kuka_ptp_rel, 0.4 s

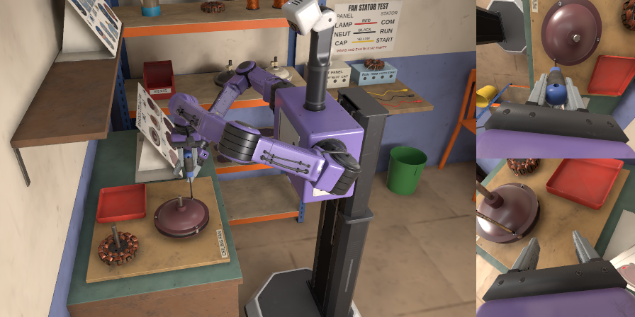R joints 93 82 64 133 41 37 23, 466 -204 88, 57 42 -71, 59 -81 0, 66. L joints 116 1 75 81 89 96 129, 446 -97 220, 0 -1 -100, 99 -12 1, 33. Torso joints 734. Base. Camera 510 1072 988, -17 -82 -55, -98 21 -1

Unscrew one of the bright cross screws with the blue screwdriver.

R: PTP_REL {A1 -0.01, A2 0.05, A3 -0.02, A4 0.02, A5 -0.01, A6 -0.04, A7 -0.01}
L: PTP_REL {A1 0.49, A2 -0.11, A3 0.35, A4 -0.59, A5 0.32, A6 0.99, A7 -30.79}
L: GRIP(0.0)
